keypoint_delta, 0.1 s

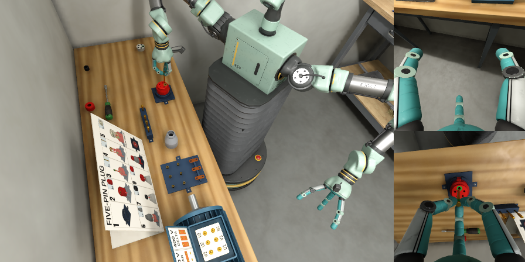R -109 837 878, 1 100 0, -28 0 -96, 7, tips 0 -13 146, 9 5 147, -9 5 146. L 517 924 261, -53 65 -55, -83 -24 50, 142, tips 0 82 147, 71 -41 147, -71 -41 147. Base. Camera 992, 5 84 55, 100 -6 0

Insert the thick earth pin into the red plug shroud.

R499504498503500495507500508t500510495i490491493m509494494 L500500500 B500500500
